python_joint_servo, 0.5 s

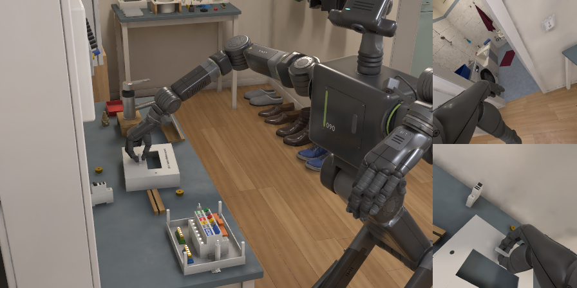R joints 66 88 -89 90 65 -34 38, 424 -583 64, 0 0 -100, 94 -35 0, 6, tips 15 37 124, 23 58 125, 6 58 125, -10 40 65, -21 39 58. L joints 96 74 -45 97 83 -104 19, 408 444 447, 0 0 -100, -100 0 0, 96, tips 15 12 123, 21 -106 124, 4 -106 125, -13 -107 122, -28 -104 102. Torso joints 315. Base. Camera 1104 1034 991, -47 -76 -45, -86 52 1
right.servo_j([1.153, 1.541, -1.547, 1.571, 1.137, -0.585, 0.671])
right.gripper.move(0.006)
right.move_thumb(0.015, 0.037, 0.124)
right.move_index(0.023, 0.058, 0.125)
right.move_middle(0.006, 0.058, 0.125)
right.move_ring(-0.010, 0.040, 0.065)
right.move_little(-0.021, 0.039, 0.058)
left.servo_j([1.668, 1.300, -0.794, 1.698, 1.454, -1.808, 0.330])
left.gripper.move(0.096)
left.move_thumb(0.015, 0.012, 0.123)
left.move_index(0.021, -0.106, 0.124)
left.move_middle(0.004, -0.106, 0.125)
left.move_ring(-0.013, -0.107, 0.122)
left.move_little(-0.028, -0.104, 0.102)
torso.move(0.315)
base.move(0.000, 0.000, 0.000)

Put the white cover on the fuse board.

right.servo_j([1.187, 1.576, -1.497, 1.608, 1.182, -0.661, 0.619])
right.gripper.move(0.000)
right.move_thumb(0.017, 0.058, 0.116)
right.move_index(0.021, 0.046, 0.121)
right.move_middle(0.005, 0.048, 0.121)
right.move_ring(-0.010, 0.040, 0.059)
right.move_little(-0.021, 0.040, 0.054)
